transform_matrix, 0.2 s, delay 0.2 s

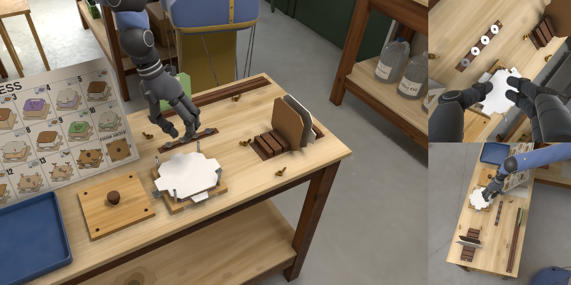R 872 -253 985, 18 29 -94, 53 77 34, 26, tips 0 -25 176, 15 23 178, -15 23 178. Base. Camera 1571 -300 1626, -70 14 -70, 20 98 0
matrix: -0.827 0.532 0.184 0.872 0.563 0.775 0.288 -0.253 0.010 0.342 -0.940 0.985; gripper: 0.026; thumb: 0.000 -0.025 0.176; index: 0.015 0.023 0.178; middle: -0.015 0.023 0.178
base: 0.000 0.000 0.000

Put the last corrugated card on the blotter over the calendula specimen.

matrix: -0.993 0.111 0.031 0.870 0.116 0.952 0.283 -0.221 0.002 0.285 -0.959 0.994
